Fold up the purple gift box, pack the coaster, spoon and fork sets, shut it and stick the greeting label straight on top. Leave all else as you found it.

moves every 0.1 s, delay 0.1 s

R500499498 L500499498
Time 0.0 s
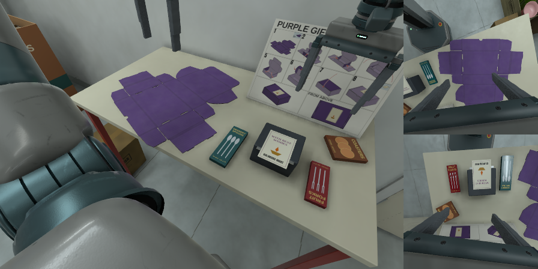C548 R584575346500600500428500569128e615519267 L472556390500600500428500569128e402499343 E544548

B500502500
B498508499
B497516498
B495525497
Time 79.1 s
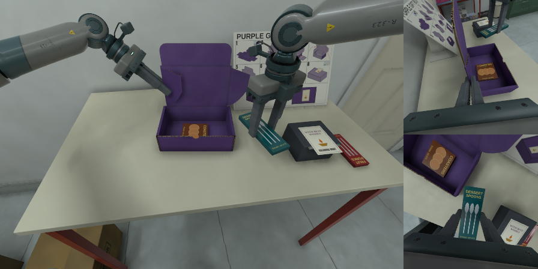C545 R544594346501600499589500546056e615503300 L475587387571571497496500400005e374547323 E510545

R435499528501456501500e445518536
R435499527501456501500e443519533
R436499527501456501500e440519530
R436499527501457501500
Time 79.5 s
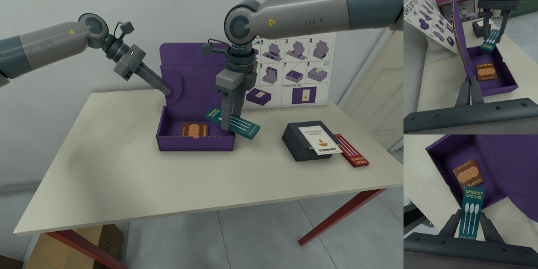C545 R522593355501600500555500583056e597508312 L475587387571571497496500400005e374547323 E510545

R437500528501457501500
R445508524501462501500
R459522519501472500500
R476538513501483500500
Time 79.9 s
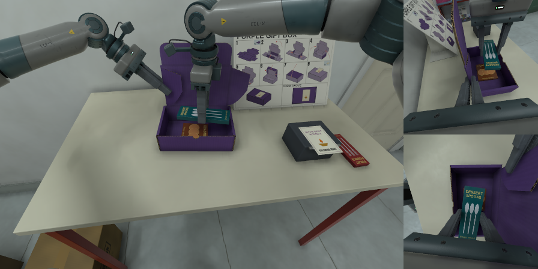C545 R502595364500600500511500599056e577516321 L475587387571571497496500400005e374547323 E510545

R489551508
R497550504
R501536502
R501521500
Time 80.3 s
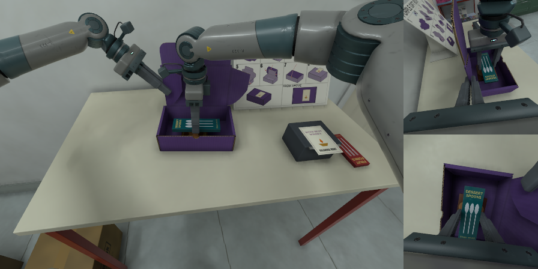C545 R498611367500600500501500600056e570526325 L475587387571571497496500400005e374547323 E510545

R501512499
R501508499500499500500
hold
hold
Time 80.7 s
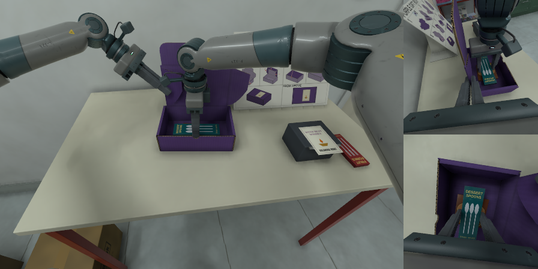C545 R498615368500600500500500600056e570530326 L475587387571571498496500400005e374547323 E510545

hold
R501500499500500500521
hold
hold
hold
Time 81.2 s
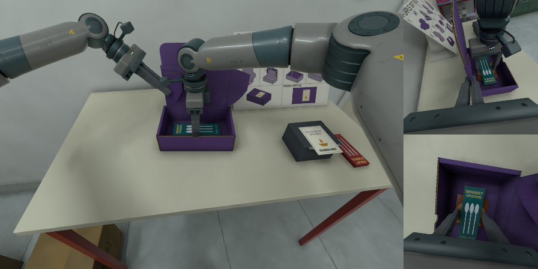C545 R498616368500600500500500600077e570530326 L475587387571571498496500400005e374547323 E510545

R500497498
R500485498
R501471497
R505453496500501500500e503473492
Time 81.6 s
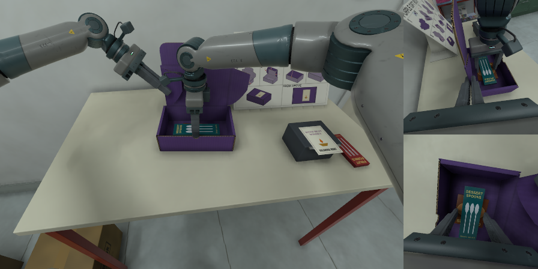C545 R498614368500600500500500600077e570530326 L475587387571571497496500400005e374547323 E510545

R511443495500503500500
R530450493500509500500
R550467491500516500500
R568484489500521500500
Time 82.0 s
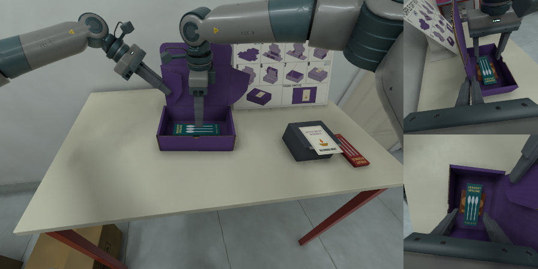C545 R506596366500600500509500600077e578518321 L475587387571570498496500400005e374546323 E510545

R578493489500524500500
R581498488500525500500e567493477
R582499488499525500500e565493473
R582499487499525500500
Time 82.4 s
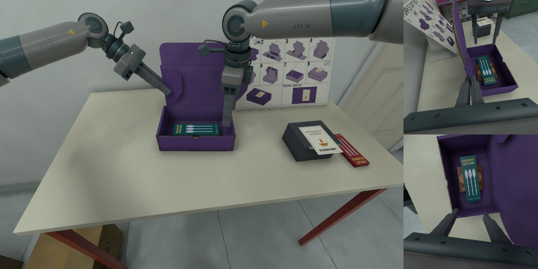C545 R531595362500600501536499593077e601514313 L475587387571571497496500400005e374547323 E510545

R582499487499525500500
R582499487500525500500
R582499488500525500500e554502464
R582500488499525500500e551503462
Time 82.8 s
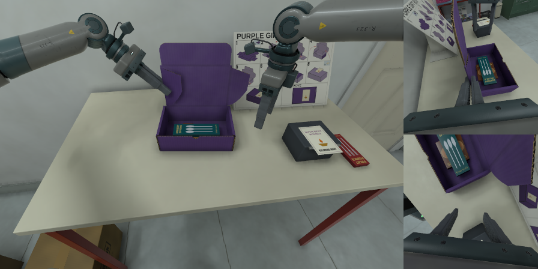C545 R555595359500600501558500581077e616513305 L475587387571571497496500400005e374547323 E510545

R582499488499526499500e547504461
R582499487499526499500e544506461
R583499487500525499500e542508460
R583499488500525499500e539509460
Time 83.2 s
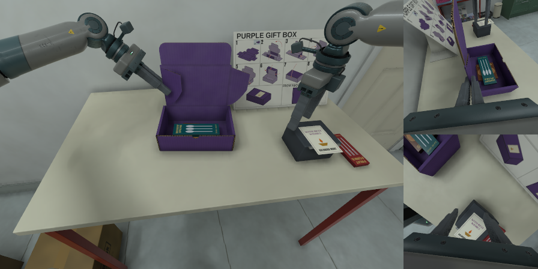C545 R582595355500600500580500560077e633514291 L475587387571571497496500400005e373547323 E510545

R582500488500525500500e535511462
R581501488500525499500e530511464
R577504489500524499500e526513468
R565517490500520499500e520516478
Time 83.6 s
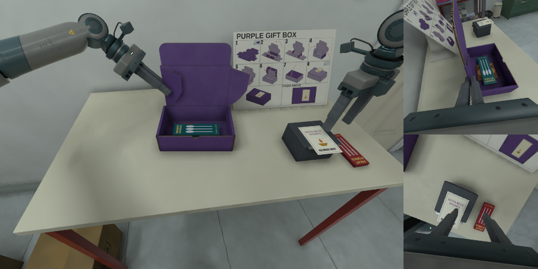C545 R609595352500600500594500535077e646517277 L475587387571571497496500400005e373547323 E510545

R550529493500515499500
R530537495500509499500
R515535497
R505524498
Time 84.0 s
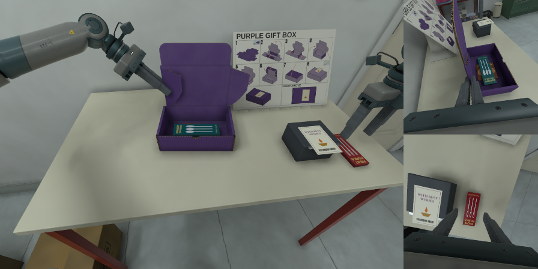C545 R625605350500600500598500519077e653523270 L475587387571571497496500400005e373547323 E510545

hold
R500503499500500500500
hold
hold
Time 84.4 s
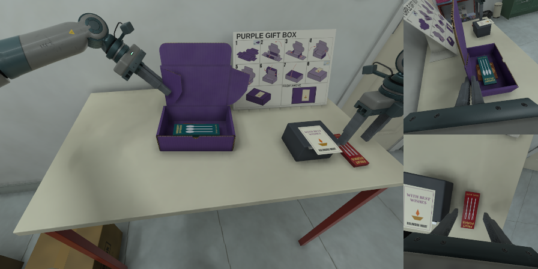C545 R626609350500600500598500518077e654526270 L475587387571571497496500400005e373547323 E510545

hold
hold
hold
R499499499
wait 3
R499510498
R500520497
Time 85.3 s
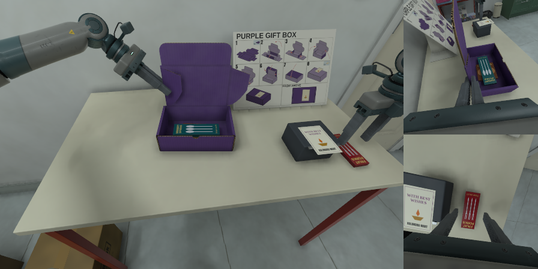C545 R626609350500600500598500518077e653526270 L475587387571571497496500400005e373547323 E510545

R500524496
R500520497
R499515498
R499513499
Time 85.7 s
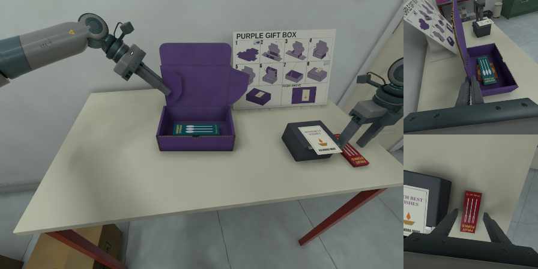C545 R626617349500600500598500518077e654530271 L475587387571571497496500400005e373547323 E510545

R500508499
R500504499
hold
hold
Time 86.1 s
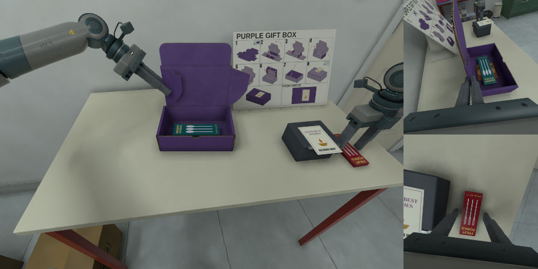C545 R626620349500600500598500518077e654531271 L475587387571571497496500400005e373547323 E510545

hold
R500499499500500500460
R500499499500500500460
R500499499500500500460
R499499499500500500490
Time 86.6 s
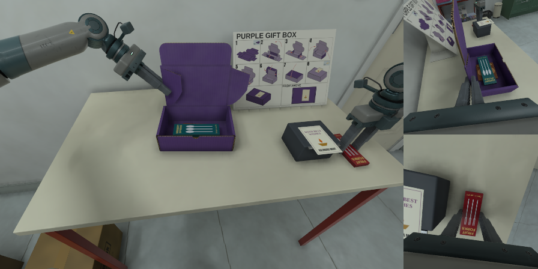C545 R626620349500600500598500518049e654531271 L475587387571571497496500400005e373547323 E510545

R499499499500500500490
R499499499500500500490
R500497499
R500487499e498493500
R500472500e497487499
R499452500e496479496
R496439500500499500500e494475496
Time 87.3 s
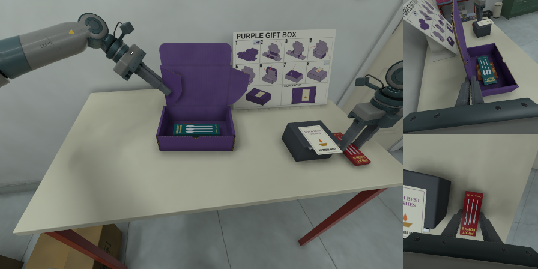C545 R626616349500600500598500518049e654529271 L475587387571571497496500400005e373547323 E510545

R486439501500496500500
R473449502500492500500
R455467505500486499500
R440482507500482500500
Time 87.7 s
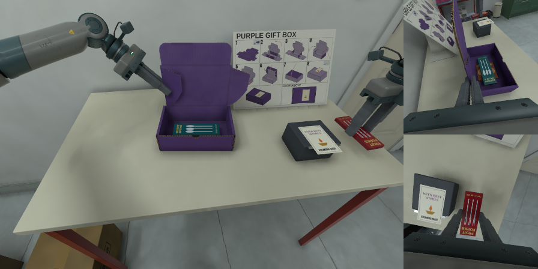C545 R622598350500600500598500522049e652521270 L475587388571571498496500400005e373547323 E510545

R430492508500478500500e472486535
R425497509500477500500
R423498509500476500500
R423499509500476501500
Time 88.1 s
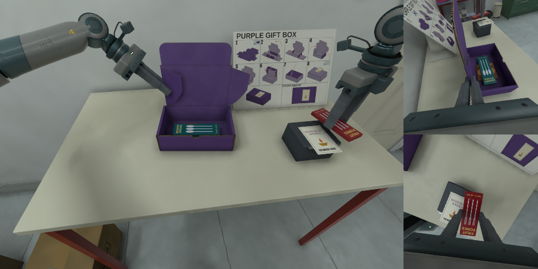C545 R598593353501600500589499546049e641515283 L475587387571571497496500400005e373547323 E510545

R423499509500476501500e460494541
R424499509500477501500e456494541
R423499509500477501500e453496541
R423499509500476501500e450498540
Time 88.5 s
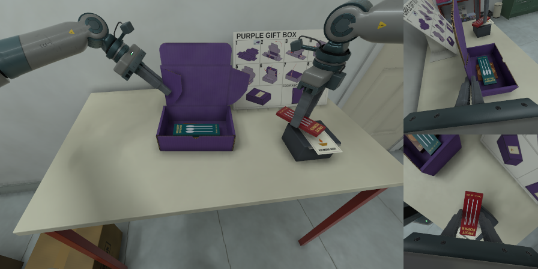C545 R572593356501600500573499569049e627513296 L475587387571571497496500400005e373547323 E510545

R423499509500476501500e448500538
R423499509501476501500e445502537
R424500509500477501500e443504535
R423499509501476501500
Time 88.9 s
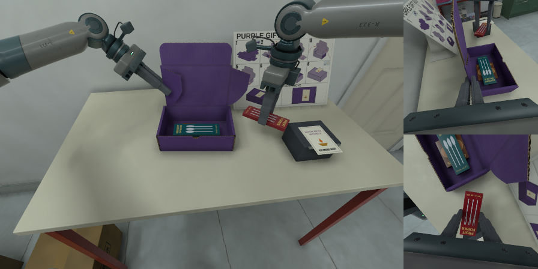C545 R550593359501600500554500584049e614512306 L475587387571571497496500400005e374547323 E510545

R424499509500476500500
R423499509501476500500
R424499509501476501500
R426501508501477501500
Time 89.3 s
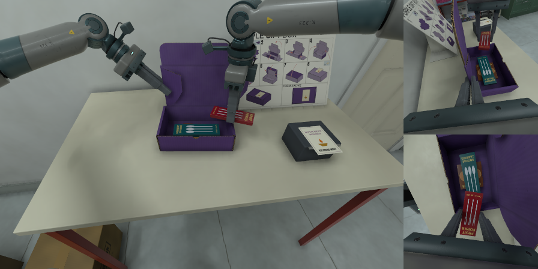C545 R521593363501600500525500597049e588515318 L475587387571571498496500400005e374547323 E510545

R435508508501480501500
R448519507501484501500e450519514
R468535506501490501500e467524512
R486546505
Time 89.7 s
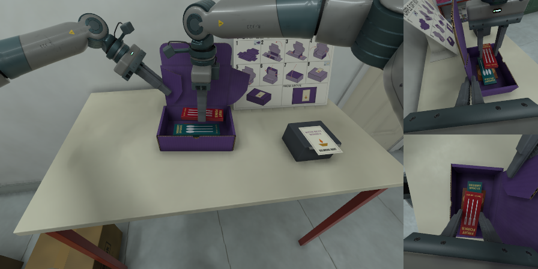C545 R501596366500600500505500600049e574519322 L475587387571570498496500400005e374547323 E510545

R497540503
R501527501
R501515500500500500500
R501510499
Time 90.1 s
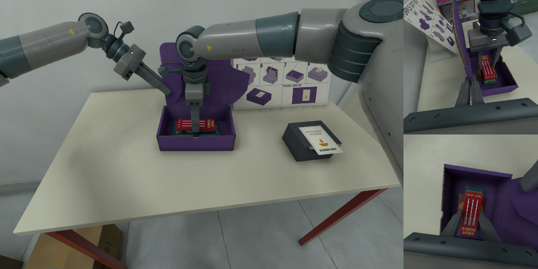C545 R498609368500600500500500600049e570526325 L475587387571570497496500400005e374547323 E510545

hold
hold
hold
hold
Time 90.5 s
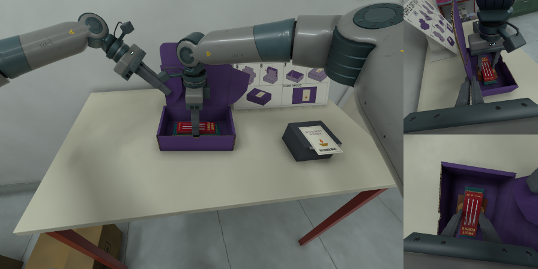C545 R498612368500600500500500600049e570527325 L475587387571571498496500400005e374547323 E510545

hold
R501500498
R502500498
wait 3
R501500499500500500521
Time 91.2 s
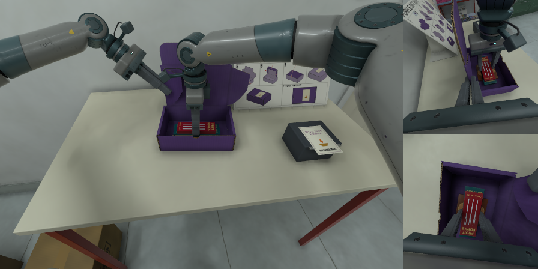C545 R498612368500600500500500600049e570527325 L475587387571571498496500400005e374547323 E510545

hold
hold
hold
R501497499
R501486498 L501501499
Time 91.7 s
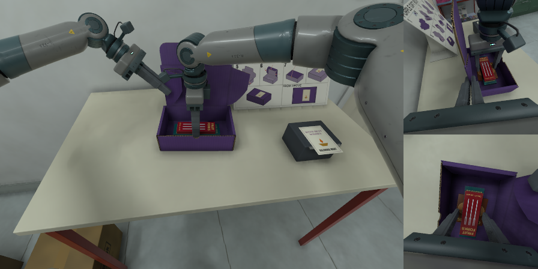C545 R498612368500600500500500600070e570527325 L475587387571571498496500400005e374546323 E510545

R502473498500500501500 L501502499
R506459497500500503500
R513454498500500506500
R528463501500500511500
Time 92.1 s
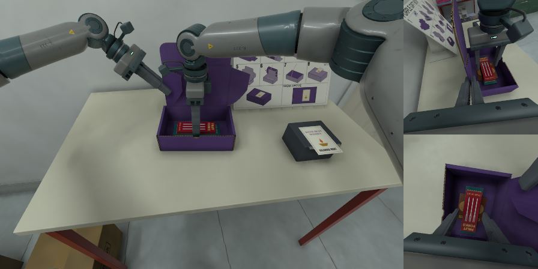C545 R498605367499600500500500600070e572524324 L475587387571570498496500400005e374547323 E510545

R542479504500500517500
R553493506500500522500
R557498507500500524500e588530480
R558500507500500524500e584536475
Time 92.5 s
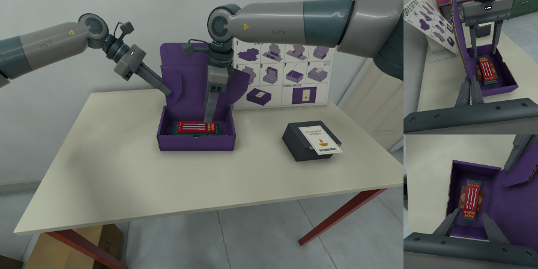C545 R512596369479598501500499600070e600526318 L475587387571570498496500400005e374547323 E510545

R558499507500500524500e577539471
R559499507499500524500e569543469
R558499508499500524500
R552498515500500522500
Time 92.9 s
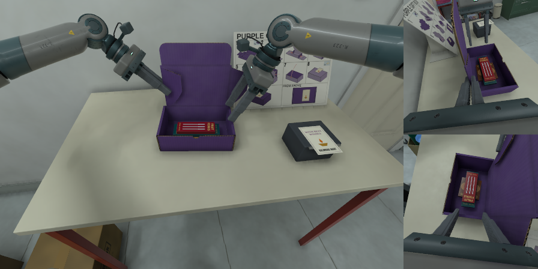C545 R531596372453588500500500600070e624539308 L475587388571570498496500400005e373547323 E510545

R543498525500500520500
R529497542500500516500
R516498556500500512500
R505498560500500508500
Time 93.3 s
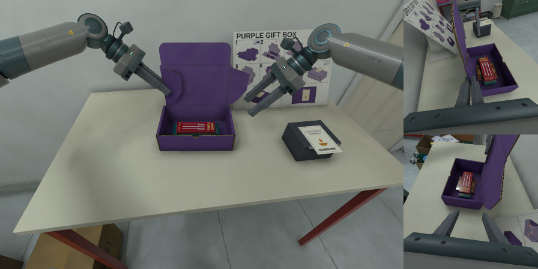C545 R544595379436577500500500600070e629548305 L475587388571570498496501400005e373547323 E510545

R500498557500500505500
R497497551501500504500
R487486536
R476474517501501501500
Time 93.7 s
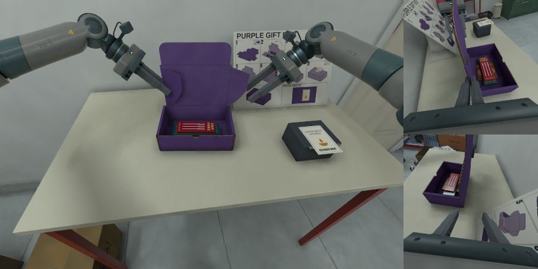C545 R546595398430571499499501600070e613552316 L475587387571570498496500400005e373547323 E510545

R475472491
R482480468e529487485
R486491458e539494480
R479496459
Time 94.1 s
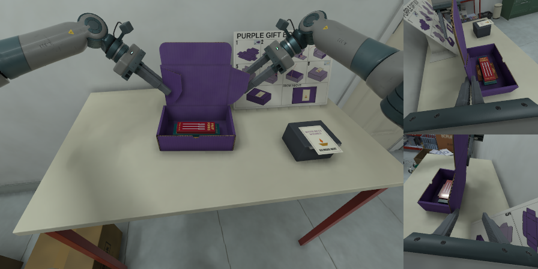C545 R539588400429571500500500600070e610549317 L475587387571570498496500400005e374547323 E510545

R468497469
R458498481
R458499491
R464499497
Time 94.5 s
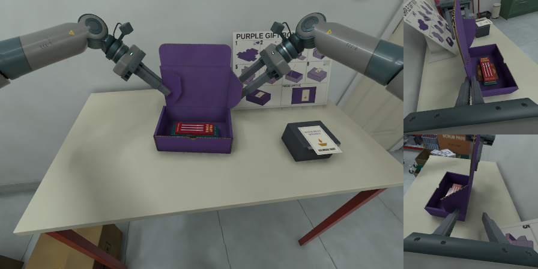C545 R529587389430571501500499600070e616548314 L475587387571570497495500400006e373547323 E510545

R475500499
hold
R494500499
hold
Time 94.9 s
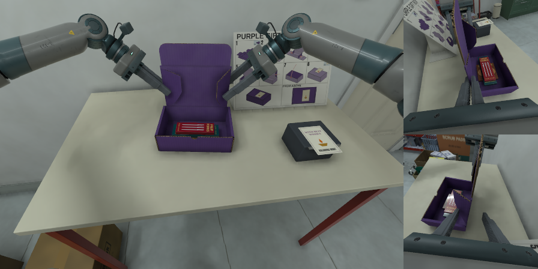C545 R521587388429571500500500600071e614548316 L475587387571570497496500400006e374547323 E510545

hold
hold
R500499499500500500460
R500499499500500500460
R500499499500500500460
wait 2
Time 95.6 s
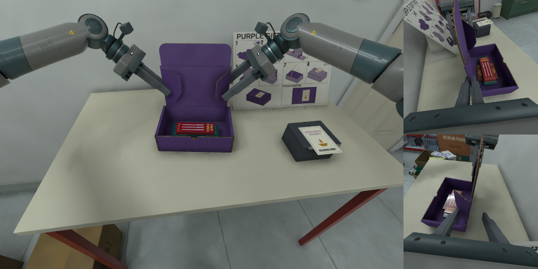C545 R521587388430571500499500600071e613548316 L475587387571570497496500400006e373547323 E510545

hold
R501499500500501500460
hold
R500499499
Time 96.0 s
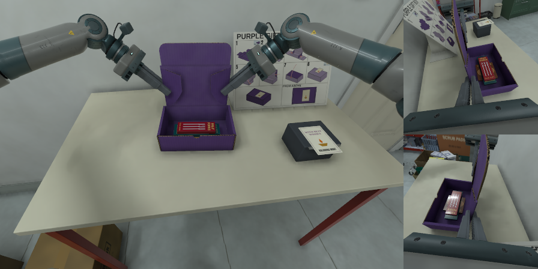C545 R521587388429571500500500600006e613548316 L475587387571570498496500400005e373547323 E510545

hold
hold
hold
L501499499500500500500
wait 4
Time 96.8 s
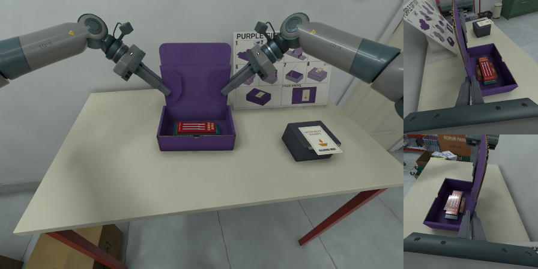C545 R521587388430571499499500600006e613548316 L475587387571570497496500400005e373547323 E510545

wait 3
L501499499500500500540
L501499499500500500540
L500499499500500500537
hold
hold
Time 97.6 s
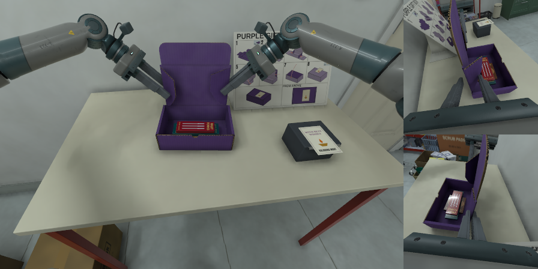C545 R521587388429571500500500600006e613547316 L475587387571570497496500400054e373547323 E510545

hold
R501500499 L499497499500499501500
R502501498500500500500 L490493499500498503500
R503502498500499500500 L480486500500497506500
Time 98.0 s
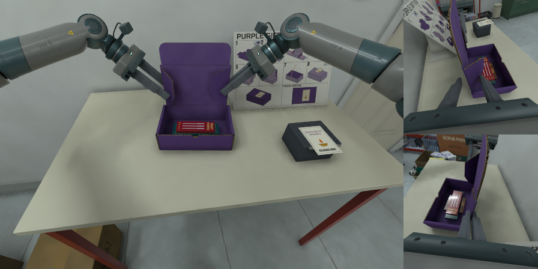C545 R521587388429571500500500600006e613548316 L474587387571570497496500400054e373547323 E510545

L469475507500496510500
L467467516500496514500
L477465533500497518500
L495466542500498521500
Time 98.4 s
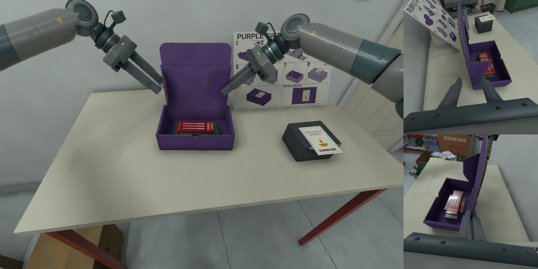C545 R521587388429571499499500600006e614548316 L466581390564577500500500400054e373542321 E510545

L517466537501499523500
L534464523503498523500e568451530
L545462509505498523500
L549461503505498523500
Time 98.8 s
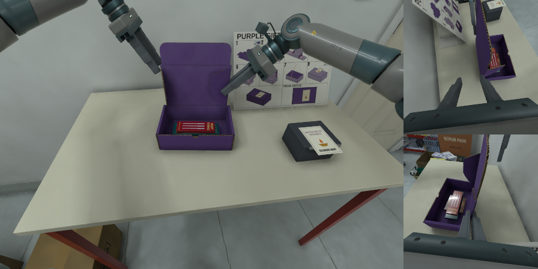C545 R521587388429570499499500600006e613548316 L468570402545589501502500400054e391528332 E510545

L551463500505499523500
L552466499504499523500
L553471495503499523500
L549477489501499522500
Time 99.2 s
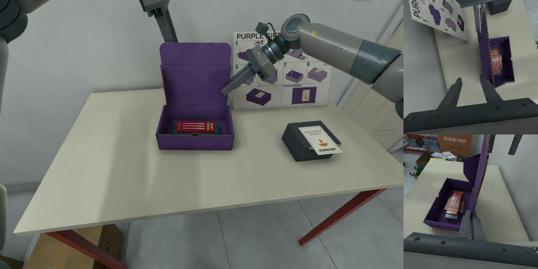C545 R521587388429570499499500600006e613548316 L483558403520598506502506400054e415513337 E510545

L535490474496500516500
L518502462491500508500
L505514458488500502500e500504502
R499502500 L501522461486500500500
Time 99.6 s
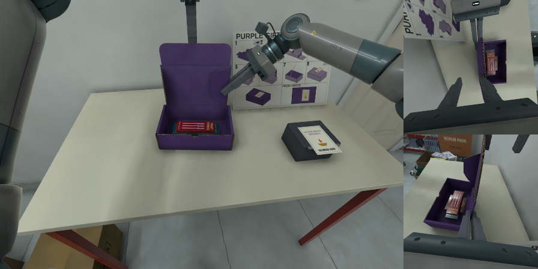C545 R521587388429570499498500600006e612548316 L496554395500600502502502400053e434505338 E510545

L501531469484500499500
L501536477485500500500
L501535485490500499500
L501528490
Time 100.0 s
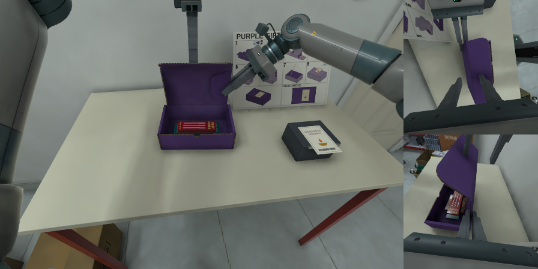C545 R521587388429571499497499600007e613548316 L496560386500599487502487401053e433509340 E510545

L501518493
hold
hold
hold
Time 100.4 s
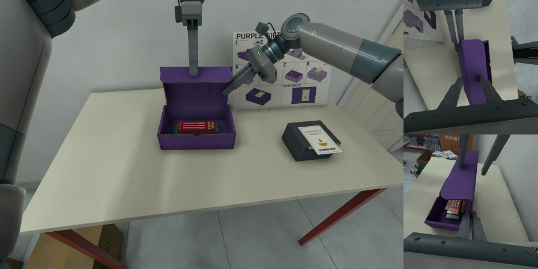C545 R521587388429571499497499600007e613548316 L497567383500599483502483401053e432513341 E510545

hold
R500499499500500500500
hold
L500502499500500500500
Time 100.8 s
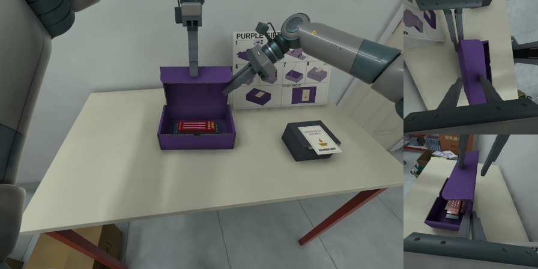C545 R521587388429571499497499600007e613548316 L497567383500598483502483402054e431513341 E510545

hold
R500499499499501500524
hold
hold
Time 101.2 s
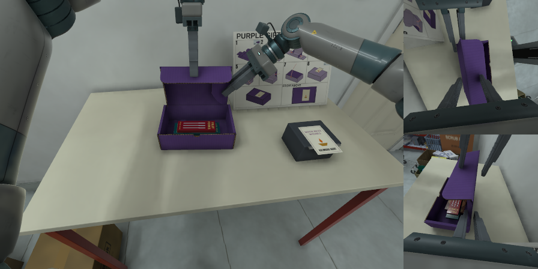C545 R521587388429571499497498600030e613548316 L497567383500598482502482402054e432513340 E510545

R499499499
R500499500
R506497501499502500500
R516495502
R530489504
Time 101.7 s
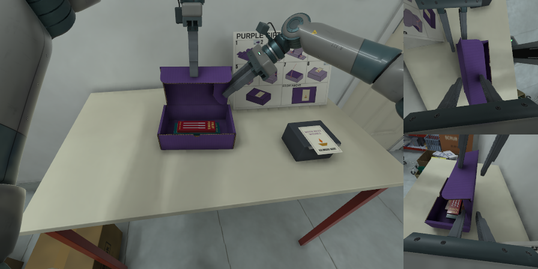C545 R522587388429571499498500600031e613548316 L497567383500598482502482402054e432513341 E510545

R539486507
R530496521500500502500
R514511538500500503500
R485527539500500504500 L501503497
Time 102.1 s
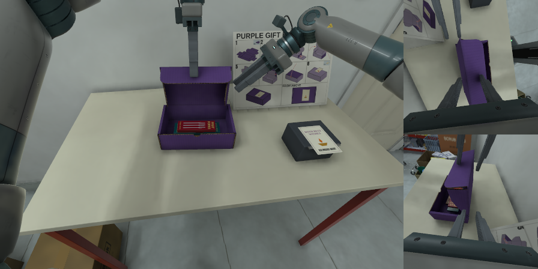C545 R533585395428569499499500600030e612548316 L496567383500598482502482402054e431513341 E510545

R458536528500500504500 L502506493
R439542513500500503500 L503510484
R430543504501500503500 L503513477
R428542496501500503500 L503517472
